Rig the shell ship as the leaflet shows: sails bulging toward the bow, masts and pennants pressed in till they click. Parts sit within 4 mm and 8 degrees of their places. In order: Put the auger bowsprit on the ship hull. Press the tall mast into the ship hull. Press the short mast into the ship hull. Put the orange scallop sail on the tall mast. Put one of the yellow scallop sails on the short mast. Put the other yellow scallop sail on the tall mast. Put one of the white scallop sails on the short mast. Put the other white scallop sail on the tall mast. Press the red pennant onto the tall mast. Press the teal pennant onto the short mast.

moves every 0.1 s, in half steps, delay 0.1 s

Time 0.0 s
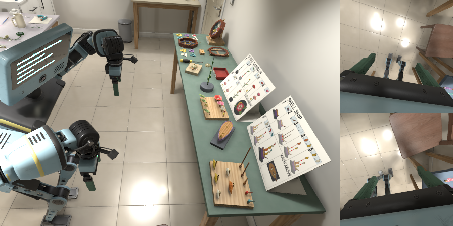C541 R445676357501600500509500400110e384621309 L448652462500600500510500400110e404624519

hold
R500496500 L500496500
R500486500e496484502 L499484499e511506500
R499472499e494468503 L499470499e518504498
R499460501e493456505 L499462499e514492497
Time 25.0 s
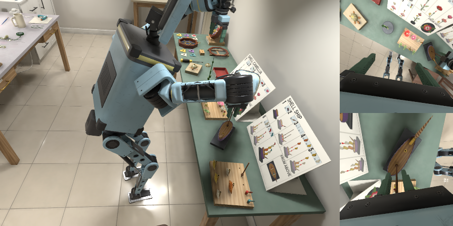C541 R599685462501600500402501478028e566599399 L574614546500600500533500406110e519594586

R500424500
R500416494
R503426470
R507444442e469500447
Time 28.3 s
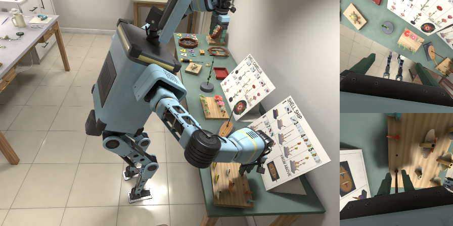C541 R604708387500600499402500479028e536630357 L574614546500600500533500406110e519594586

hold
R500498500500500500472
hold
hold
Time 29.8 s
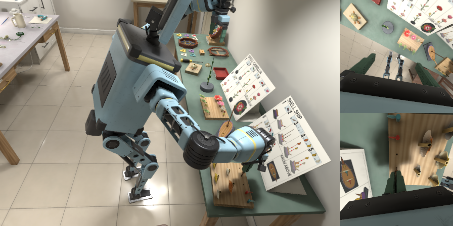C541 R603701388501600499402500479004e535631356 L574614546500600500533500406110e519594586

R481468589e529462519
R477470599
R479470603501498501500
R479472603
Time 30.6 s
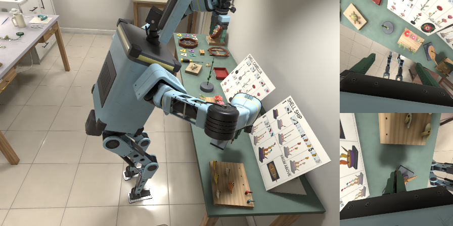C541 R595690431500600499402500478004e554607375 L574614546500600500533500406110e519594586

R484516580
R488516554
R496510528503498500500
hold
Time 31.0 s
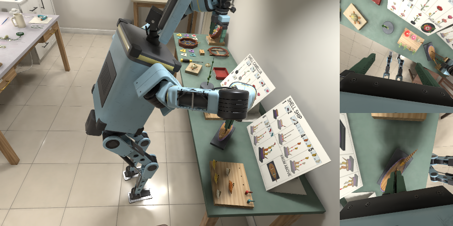C541 R592693447500600499403500478004e561604385 L574614546500600500533500406110e519594586

hold
hold
hold
hold
R499508504499500499500
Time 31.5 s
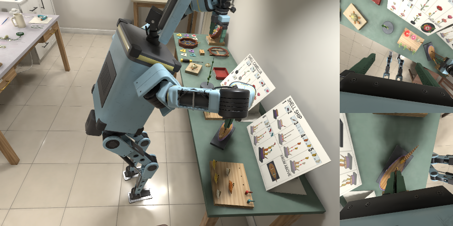C541 R592694447500600500403500477004e560604385 L574614546500600500533500406110e519594586

R498514511496500499500e513504518
R498512509
R500508503
R500508500
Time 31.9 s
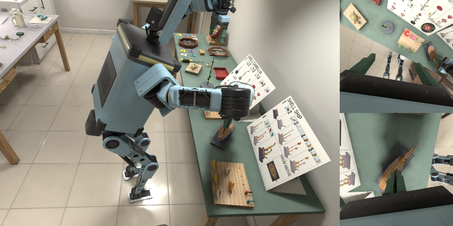C541 R591696449501600498403500477004e562605387 L574614546500600500533500406110e519594586

R500510500
R501508499
hold
hold
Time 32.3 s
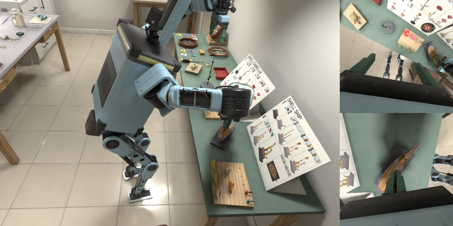C541 R591697449500600499403500477004e563605387 L574614546500600500533500406110e519594586

hold
R500510500
R500518500
R501522499
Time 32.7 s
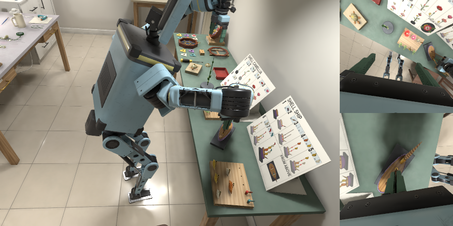C541 R591699449500600499403500477004e563606388 L574614546500600500533500406110e519594586

R501522499
R501522499
R500524497
R500524497
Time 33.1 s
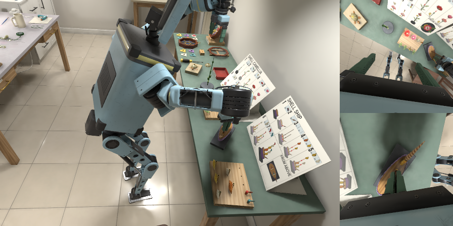C541 R591701449501600499403501477004e564607389 L573613546500600500533500406110e519594586

hold
R500524497
hold
R500520497
R500510497
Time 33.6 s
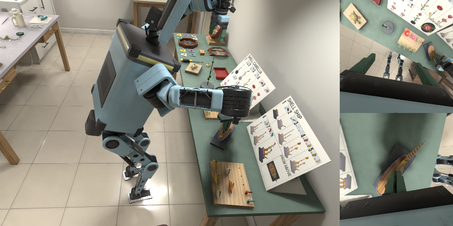C541 R591702449501600499403500477004e564607389 L574614546500600500533500406110e519594586

R501500499
R501498499
hold
hold
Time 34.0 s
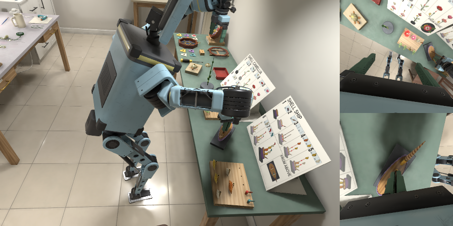C541 R591702449500600499403500477004e564607389 L574614546500600500533500406110e519594586

hold
R500498500499502499524
hold
R499498499500500500500
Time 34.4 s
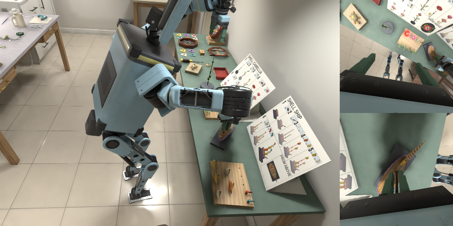C541 R591701449501600498403501478028e564606389 L574614546500600500533500406110e519594586

hold
R500496500
R500474500
R500446500
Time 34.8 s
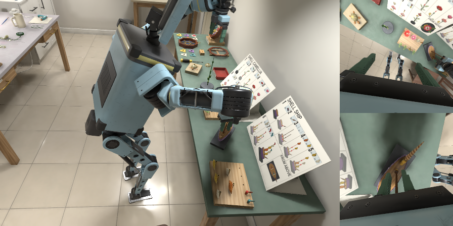C541 R591699448501600499403500478028e563605388 L574614546500600500533500406110e519594586

R500422500
R501414496
R503424470
R506444440500500500504e455512437
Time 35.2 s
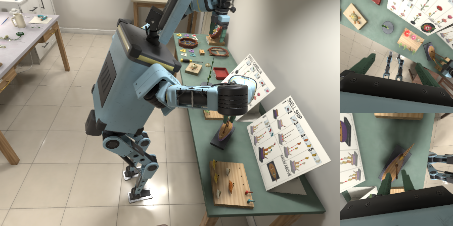C541 R592681446501600499403501478028e556600382 L574614546500600500533500406110e519594586

R503472414506504503500
R500498400513508504503
R497516397517512505500
R493522398519512503503
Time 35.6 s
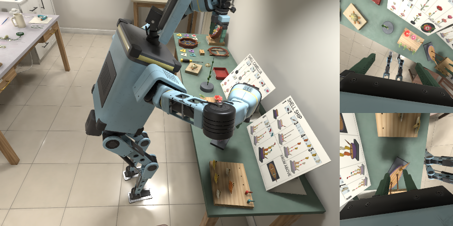C541 R592679425499600508401500483035e542615363 L574614546500600500533500406110e519594586

R490524407519512503500
R489526414517512502500
R489528411517512502500e430652482
R489530403520514502500e429632497
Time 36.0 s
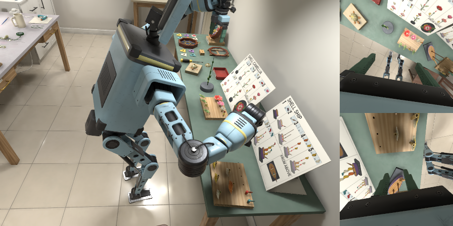C541 R589684405499597523400501492038e526648353 L574614546500600500533500406110e519594586

R487532399520514502500
R487536399518514501500e438562503
R487540401516514501500e446528497
R492540403513512501500e453504492
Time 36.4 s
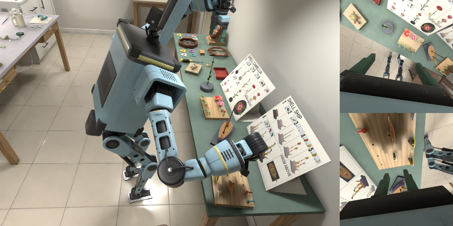C541 R586692384501593537400500502038e512664354 L574614546500600500533500406110e519594586

R495536417508508500500e472500496
R497532441e487502499
R499522466e494502500
hold
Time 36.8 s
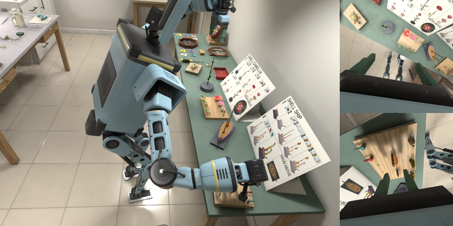C541 R585698370503591541400500505038e508664353 L574614546500600500533500406110e519594586

R500502497
hold
hold
R500510500
R500524500501498501500
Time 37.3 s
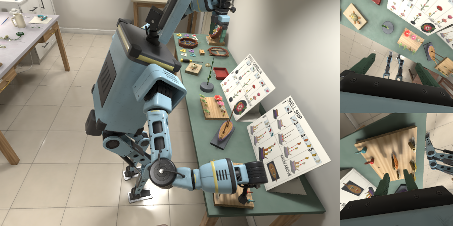C541 R585699370503591541400501506038e508664353 L574614546500600500533500406110e519594586

R500538500
R501550499
R500548500
R500538500
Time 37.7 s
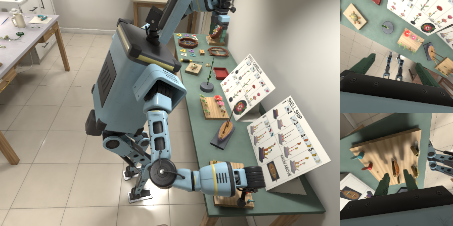C541 R585708370502591542400500505038e507666354 L574614546500600500533500406110e519594586

R500522500
hold
hold
R500500500500500500477
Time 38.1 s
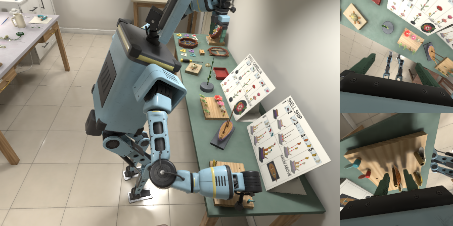C541 R585712370502591542400500505038e507667354 L574614546500600500533500406110e519594586

hold
hold
hold
hold
